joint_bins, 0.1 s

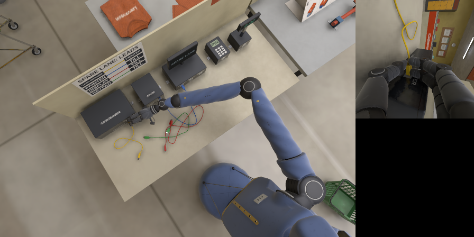R joints 90 23 -115 79 8 14 88, 986 188 60, 31 90 -29, 7 29 96, 2, tips 0 -28 180, 15 -5 167, -15 -2 169. Torso joints 571. Base. Camera 633 99 1339, 12 -12 -99, -69 -72 1

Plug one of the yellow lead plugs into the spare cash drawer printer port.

128 129 129 130 127 127 128 0 128 128 128 128 132 131 128 132 130 128 128 128 128
